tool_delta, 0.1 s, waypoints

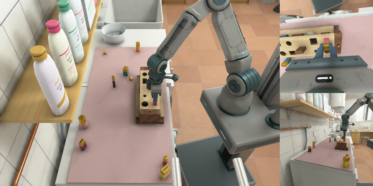R 70 887 760, 0 100 0, -1 0 -100, 19. Base. Camera 1038, -1 75 66, 100 1 0

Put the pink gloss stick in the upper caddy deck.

R500500507500500500492 B500500500
